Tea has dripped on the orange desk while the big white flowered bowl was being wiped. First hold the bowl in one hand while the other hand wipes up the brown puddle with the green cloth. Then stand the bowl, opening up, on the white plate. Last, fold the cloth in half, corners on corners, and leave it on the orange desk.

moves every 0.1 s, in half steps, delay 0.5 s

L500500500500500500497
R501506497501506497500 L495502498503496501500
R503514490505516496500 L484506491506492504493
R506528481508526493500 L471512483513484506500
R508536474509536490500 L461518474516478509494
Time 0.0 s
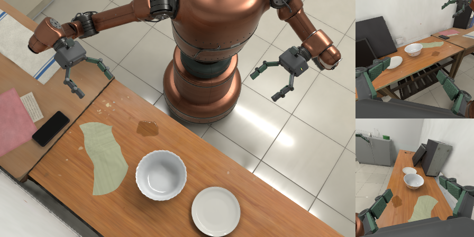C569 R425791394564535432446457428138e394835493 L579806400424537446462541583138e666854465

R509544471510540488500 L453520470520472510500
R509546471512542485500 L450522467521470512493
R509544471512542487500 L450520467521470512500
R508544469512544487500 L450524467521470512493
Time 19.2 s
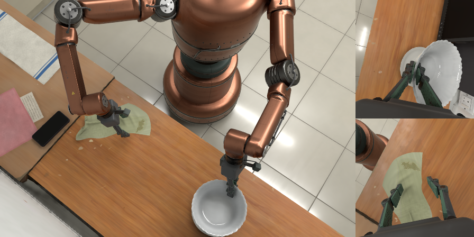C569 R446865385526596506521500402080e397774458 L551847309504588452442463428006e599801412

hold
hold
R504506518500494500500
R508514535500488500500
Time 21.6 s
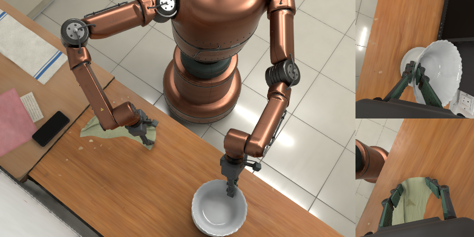C569 R469871374527596502503502400080e403781440 L551847309504588452442463428006e599802412

R565506456496508501500
R567506457497506499500
R568506459
R568506459497504499500
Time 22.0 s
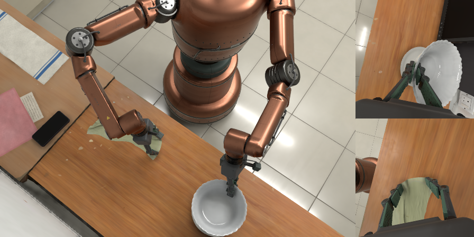C569 R477871363528596498489501401080e408783431 L551847309504588452442463428006e599802411

R569506460
R569506460
R569506460
R569506460496504499500
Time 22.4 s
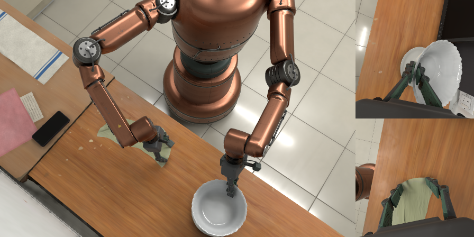C569 R488871356527596497485501401080e416785422 L551847309504588452442463428006e599802411

R568506459
R568506459
R563506463498502501500e559508462
R554502468e549500472
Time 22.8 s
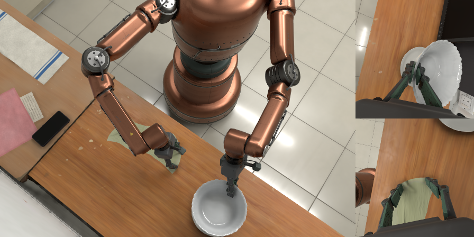C569 R499871349527596497484501401080e424788414 L551847309504588452442463428006e599802411

R532482482
R511460494496504499496
R487454507495518498500
R473462514495532498494
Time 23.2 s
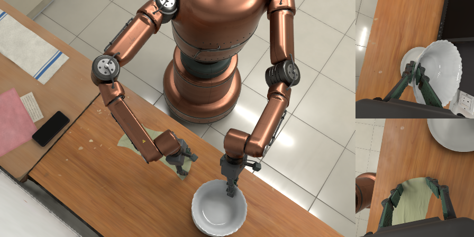C569 R510871342527596496483501402080e434790407 L551847309504588452442463428006e599802411

R463482522495542498500
R459494521493544498497
R457498522493544498500
R456498524495544498496
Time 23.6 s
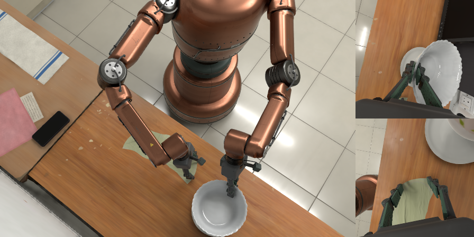C569 R513866340527596494480500402077e436787406 L551847309504588452442463427006e599801412

R456498524495546498500 L501494502
R456498524495546498497
R457496522495546498500
R455498523495544498497
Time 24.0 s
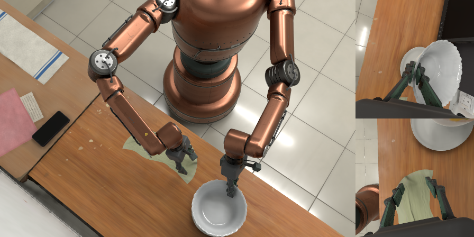C569 R506864343525595483455496411071e428782412 L551847309504588452442463427006e599801412

R455498523495544498500
R454500525496544499496
R456498524496546499500e483478525
R456498524494546500497
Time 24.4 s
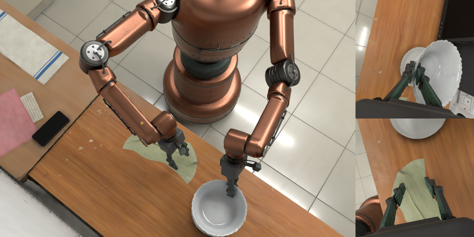C569 R499864347521594474432494427064e421778419 L551847309504588452442463428006e599801412

R456498524493546498500
R454498525495546498496
R454498525495546498500
R455498523496544499497
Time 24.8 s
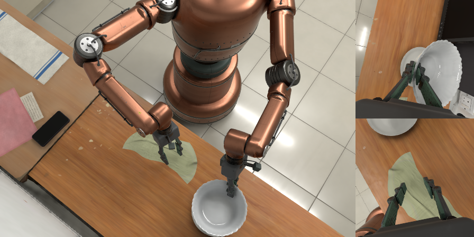C569 R491864351514593466415493448058e416775424 L551847309504588452442463428006e599802412

R456498524494544500500
R456498524496546499497
R456498524495546498500
R456498524495546498496
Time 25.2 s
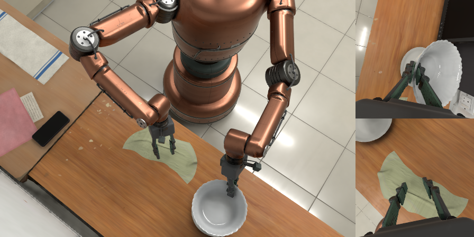C569 R483864355505591460404493474052e413773429 L551847309504588452442463428006e599802412

R454498525493546498500e497492510
R456498526494546500497
R456498524494544500500
R456498524496544499497
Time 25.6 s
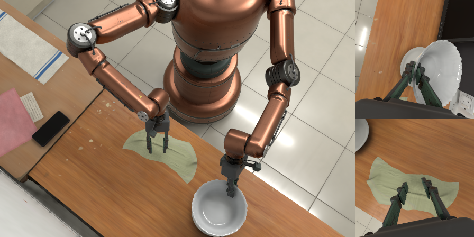C569 R475864359494590457400494501046e411772432 L551847309504588452442463428006e599802412

R454498525495546498500
R454498525495546498496
R454498525493546498500
R456498524496544499500
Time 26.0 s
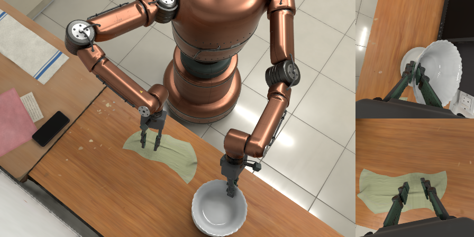C569 R467864363483588457404495528040e410771434 L551847309504588452442463428006e599802412

R463498522496538499500
R472498516497530499500
R483498511498518501500
hold
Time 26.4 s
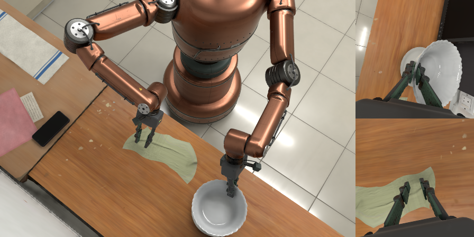C569 R459864367473587460415498553034e408771435 L551847309504588452442463428006e599802412

hold
hold
R502508512500502500500 L499516504501498502500
R502518523499506498500 L498538507503498501500
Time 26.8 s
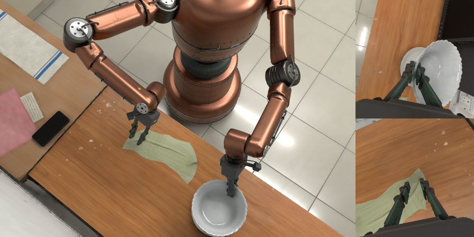C569 R453864370466587464428500569034e408772436 L551847309504588452442463428006e599802412

R502528529501508497500 L497554510503498501500
R501528525 L498552507501498502500
R502526516500504500500e504500492 L500540506
R501520510e504504492 L501530504499500503500
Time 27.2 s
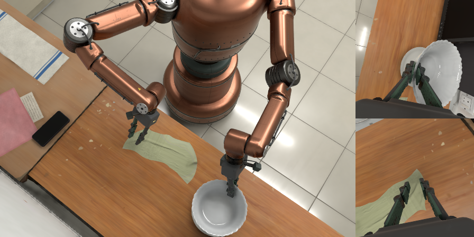C569 R453864371465587464428500570034e408772436 L551847309504588452442463427006e599802412

R501512504e507498491 L499516503
R501506502502500499490e501500497 L500508500502500499539
R498506501502500499500e501500497 Le491504503
R496506499502500499490 L500500500500500500500
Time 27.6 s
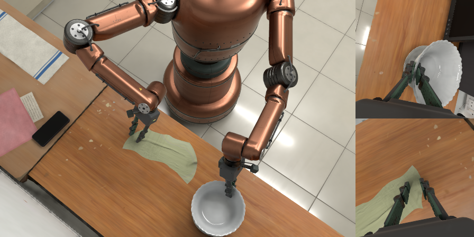C569 R453869375464587466431500572034e408773435 L551857311505589455443465425006e598806412

R493506498502500499490
R492508496503500501490
R490508497501500502490
R490508497501500502493
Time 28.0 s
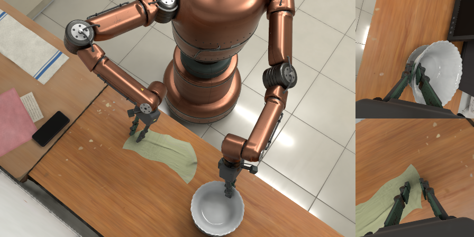C569 R453870375464587466431501573027e408773435 L551859311505589455443466425014e596806412

R490508497500500500495
R490506497
R491506499
R492504496
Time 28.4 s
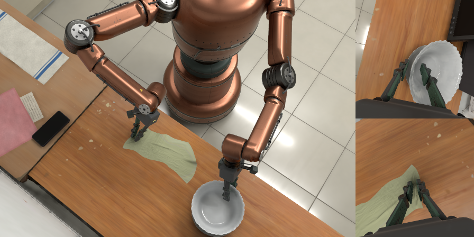C569 R452870374464587466431500573010e408773435 L551859311505589455443465426045e597808412

R506490492
R517474488
R530460483
R533456484
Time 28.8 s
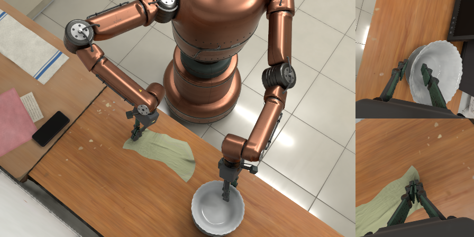C569 R452870374465587465431501572002e408773435 L551860311505589455443465426046e597808412

R522468490
hold
hold
R503498501
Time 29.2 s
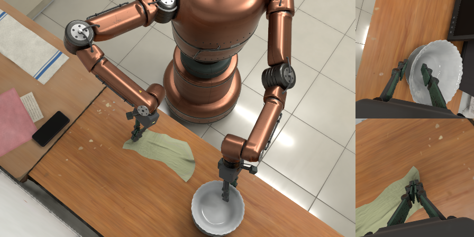C569 R454867372465587466431501573002e409772434 L551860311505589455443466426046e597808412

hold
hold
hold
hold
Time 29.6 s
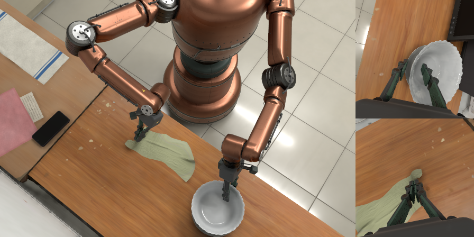C569 R456863370464587466431500573002e410772432 L551860311505589455443466425046e597808412

hold
hold
hold
R513482495500496500500 L498474513500500500503
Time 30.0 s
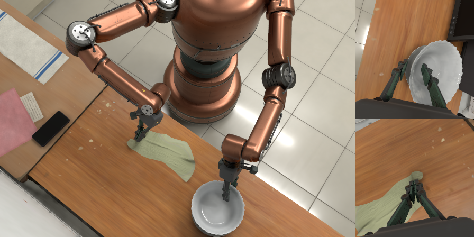C569 R457863370465587466431500573002e410772432 L551860311505589455443466425046e597808412

R529464487501490502500 L497448527500500500508
R549442478499482503500 L497412544
R561432474499478503500 L499394558500500500503
R567432468498474501500 L511390573
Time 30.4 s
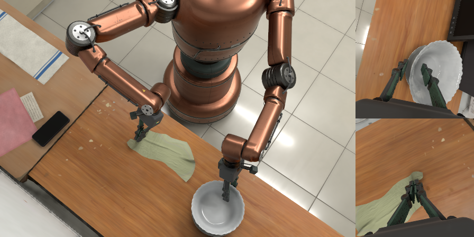C569 R457863370465587466431500573002e410772432 L551860311505589455443466425046e597808412

R574436463498470501500e528474477 L528400585
R578446457498466501500 L550418597e594490507
R583458453498464501500 L565436604e607488513
R583484453498466501500 L573444608e613476519
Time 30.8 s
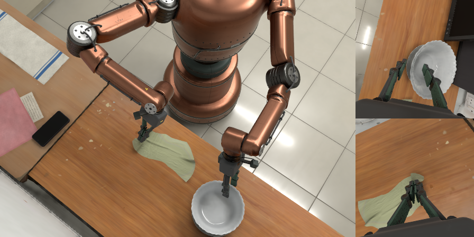C569 R463855367467587463425500566002e413770430 L550848317505589454443465426056e603806412

R579510455498468501500 L572452606e613458525
R572536459498472501500 L561458588e596448525
R566550464498474501500 L548468568e574448522
R559558468497476499500 L527482541e541466513
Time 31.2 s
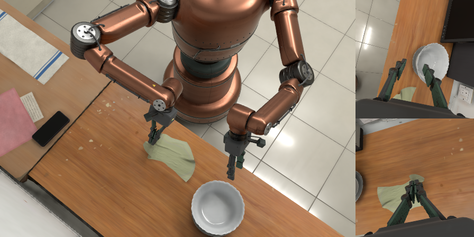C569 R477846360474586456414500551002e418766426 L557832333505588454443464426056e618804413

R555560470497478499500 L513492519
R549556472497482499500
R544552476497486499500
R541548477497488499500
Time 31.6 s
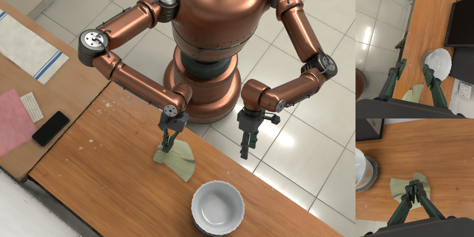C569 R490850353482586452406499535002e426768418 L568824349505588454443464426056e636797417

R539546480498490501500
R536544481498490501500
R533538484498490501526
R520524491
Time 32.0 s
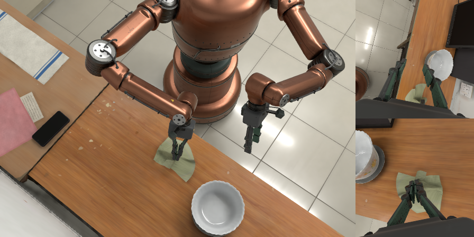C569 R499860347487585450403500524002e431773411 L569823351505589455443465426056e639795418

R510508499499498498538
R506498500499500498500
R510498499
R524500491
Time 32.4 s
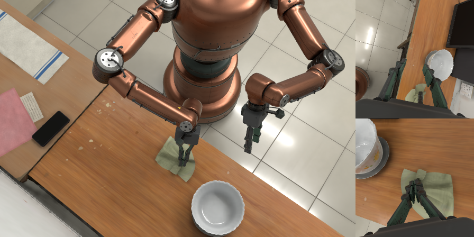C569 R505868344490585448402500518003e437778407 L569823351505589455443466425056e638795418

R541498483
R552486479498500501500
R551468477
R530432483e524466496
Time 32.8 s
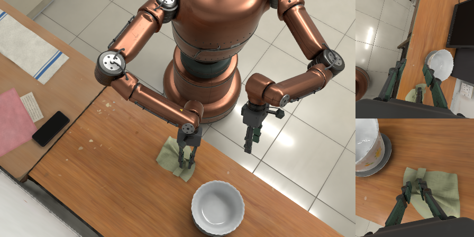C569 R507869343491585448401500517032e438779406 L569823351505589455443466425056e638795418

R501398485498500501504
R463382486
R434388481500500500507
R413400476
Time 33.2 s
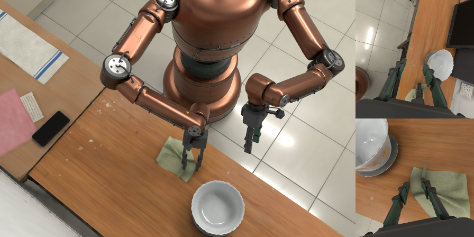C569 R515867340491585448401500517041e444780403 L569823351505589455443466425056e638795418

R408406474
R420418478
R439436484
R465464491
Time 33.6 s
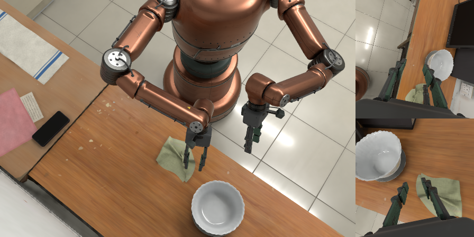C569 R511849337491584447401500517048e441771406 L569823351505589455443466425056e638795418

R485484495500500500503
R497496499
hold
hold
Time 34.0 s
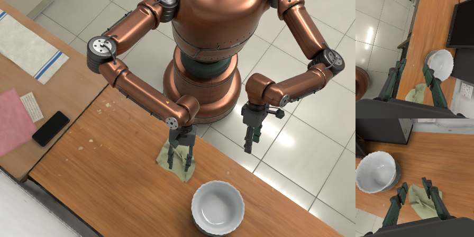C569 R497835333491584447401500517048e430767414 L569823351505589455443465425056e638795418

hold
hold
R506516517500496500495
R511534536502494499487
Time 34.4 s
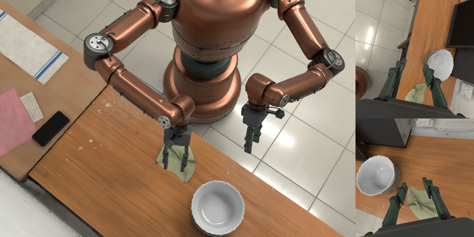C569 R495833332491585447401500516051e429766415 L569823351505589455443466425056e638795418

R517560560503488501500e486506509
R523576575503486501486
R528588585503484501500
R529588587502484499490
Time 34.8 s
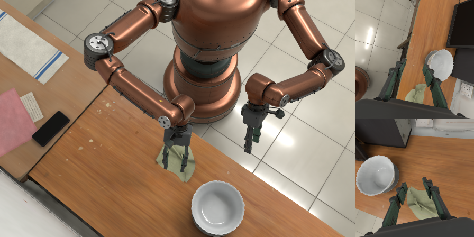C569 R495833333492585447401500516051e429766415 L569823351505589455443466425056e638795418

R527586582504484499500
R523582570504484499500
R518574549
R509564526
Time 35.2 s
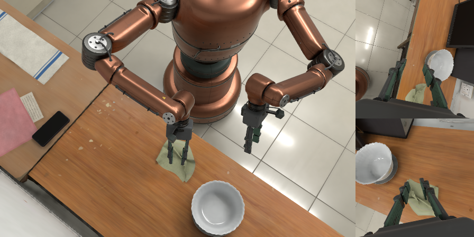C569 R499845344495585448400499508031e427768417 L569824351505589455443466425056e638795418

R503554509e510518488
R501548502500500500490
R501530497
R499518496500500500476
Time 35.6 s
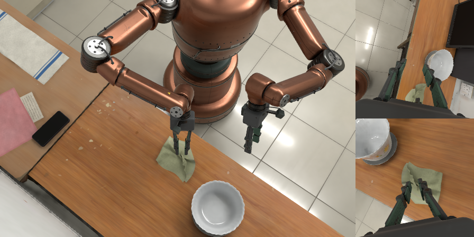C569 R503860357500586449400500499024e425774416 L569823351505589455443466425056e638795418

R501506491
R502502493
R502500495
R501500496
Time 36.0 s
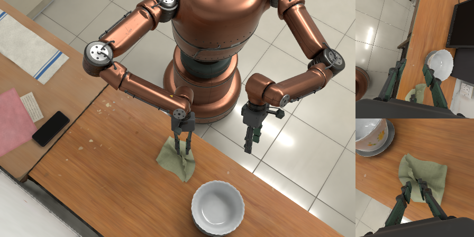C569 R504869358500586449400500499020e427777414 L569823351505589455443466425056e638794419

R500500494
R501498496
R508494497498506501500
R517492500498514501500
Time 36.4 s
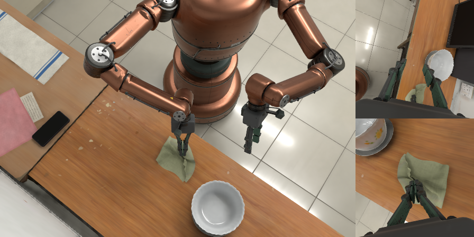C569 R504870357501586449400500499001e427777414 L569823351505589455443466425056e638794419

R529494503500522500500
R534498507500528500500
R532504507500526500500
R528504507500522500519
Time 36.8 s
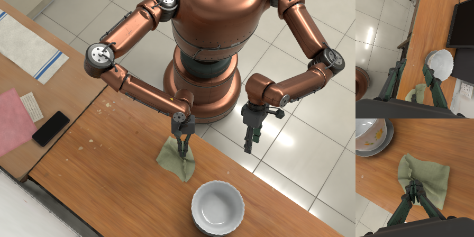C569 R504870356500586449400500500001e428778413 L569823351505589455443466425056e638794419

R518502504
R512498504500506500523
R508496504
R511496502
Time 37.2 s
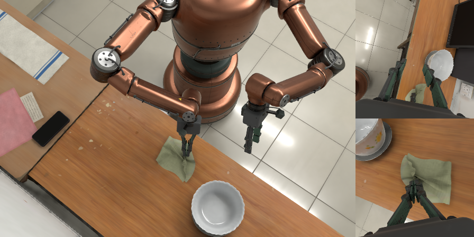C569 R509869356493586449401500514001e436779408 L569823351505589455443466425056e638794419

R525496499e525494487
R535488496
R531458491
R512422487500500500506
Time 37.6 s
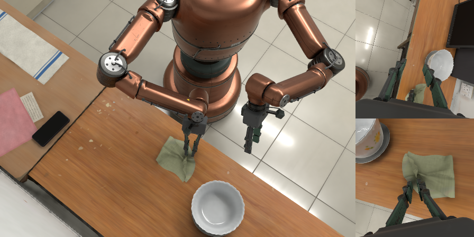C569 R512869357490586450402500520025e439780405 L569823351505589455443466425056e638794419

R479398476498500501500
R450396463498500501511
R431406448
R427412443498500501504
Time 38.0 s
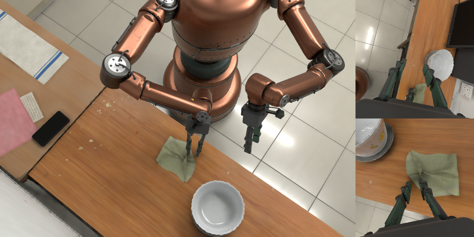C569 R517867356490586450402500520026e443779403 L570824351505589455443466425056e638795418

R434426453e455470540
R451444464
R472468480
hold
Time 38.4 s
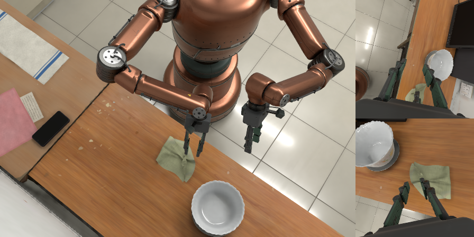C569 R511850350490585449402500520037e437771408 L569823351505589455443466425056e638795418

R497496499
hold
hold
R494522500500500500493
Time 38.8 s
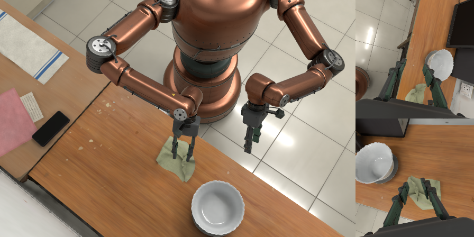C569 R501839343490585448402500520041e431767414 L569823351505589455443466425056e638795418

R485548501500498500482
R475584501
R468604501500498500478
R468612501500498500500e485540499
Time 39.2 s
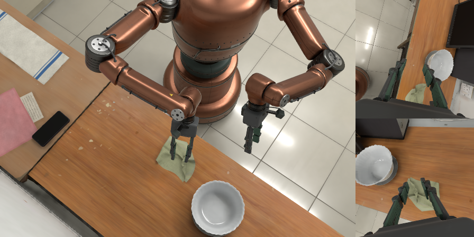C569 R501839343489585448402500520041e430767414 L569823351505589455443466425056e638795418

R475604501
R493586498
R514568497
R536542494
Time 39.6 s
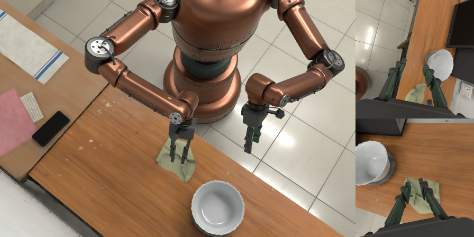C569 R497851343490585448402500519020e428772414 L569823351505589455443466425056e638795418

R550518493
R561502491
R561498491
R561500491497500499500e549500472
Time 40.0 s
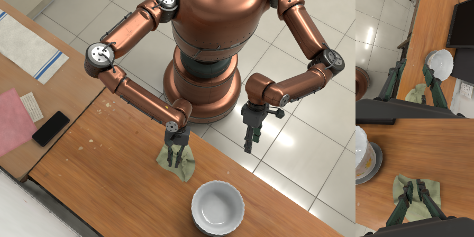C569 R495867343490585448402500518014e429779412 L569823351505589455443466425056e638795418

R557496492497500499504e546500475
R552476492
R542450493500500500517
R517418489
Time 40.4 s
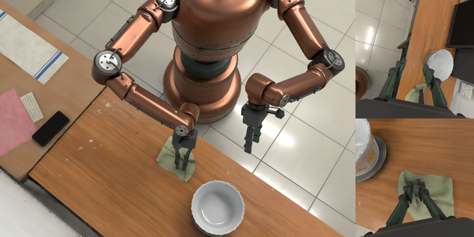C569 R504870341490585448402500518014e436782407 L569823351505589455443466425056e638795418

R490398489500500500525
R459388485
R437394484500500500526
R426398482e442454546 Le500502500
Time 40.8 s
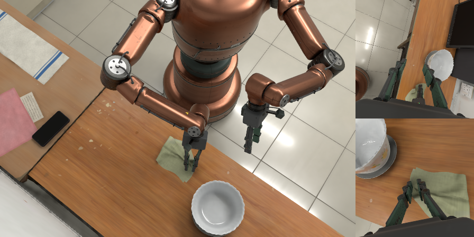C569 R514867339490585448402500518022e443781403 L569824351505589455443466425056e638795418

R426404484500500500517e449456546
R438416488
R454438491
R473466495
